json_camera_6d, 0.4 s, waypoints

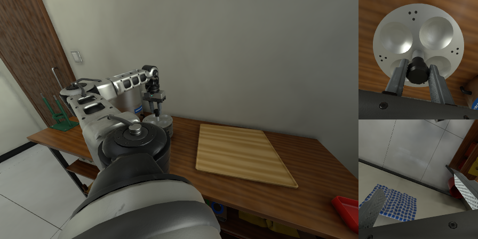R 360 149 -311, 0 86 51, -31 -49 82, 110. L -127 -44 666, 2 81 59, -95 -17 27, 32. Base. Head 72 31. Camera 484, 0 -86 -51
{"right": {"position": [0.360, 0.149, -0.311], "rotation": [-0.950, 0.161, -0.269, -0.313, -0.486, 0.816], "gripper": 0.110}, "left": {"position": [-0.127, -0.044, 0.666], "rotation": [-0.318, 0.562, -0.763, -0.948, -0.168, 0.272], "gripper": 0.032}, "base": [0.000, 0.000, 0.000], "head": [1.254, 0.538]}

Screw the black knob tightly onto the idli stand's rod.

{"right": {"position": [0.360, 0.149, -0.310], "rotation": [-0.950, 0.160, -0.268, -0.313, -0.486, 0.816], "gripper": 0.110}, "left": {"position": [-0.127, -0.041, 0.668], "rotation": [-0.368, 0.548, -0.752, -0.930, -0.198, 0.310], "gripper": 0.023}, "base": [0.000, 0.000, 0.000], "head": [1.251, 0.538]}
